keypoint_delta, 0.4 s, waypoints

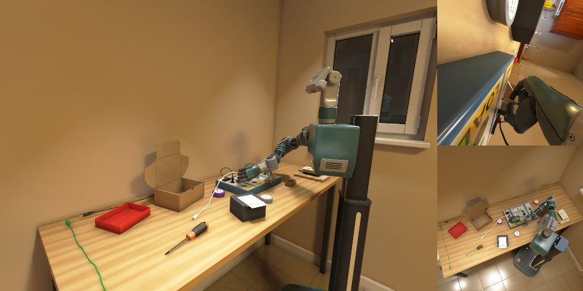R 111 387 1162, -83 43 36, -41 -3 -91, 0, tips 17 38 106, 18 59 108, 6 45 63, -10 43 56, -22 42 51. Base. Camera 453, 0 16 99, 100 -2 0

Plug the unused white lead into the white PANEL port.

R502511501502502501502502501t506524483i506476481m500500500r500500499l500500500 B500500500
